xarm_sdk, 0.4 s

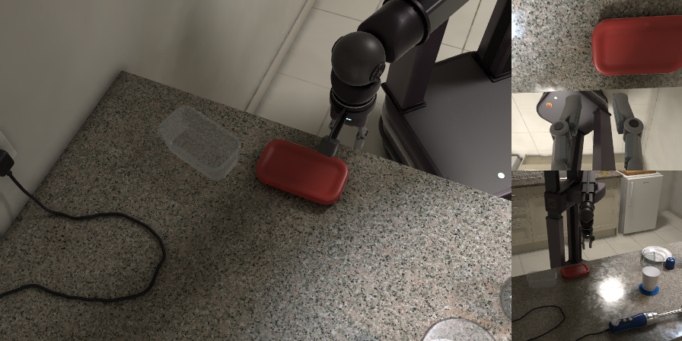R 348 -707 166, 0 1 -100, -71 -71 -1, 29. Camera 821 -1006 983, -50 14 -86, 35 93 -5
arm.set_servo_cartesian([348.1, -706.7, 166.2, -179.6, 0.1, -44.9])
arm.set_gripper_position(351)

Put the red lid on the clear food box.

arm.set_servo_cartesian([348.0, -707.3, 117.6, -179.6, 0.1, -44.9])
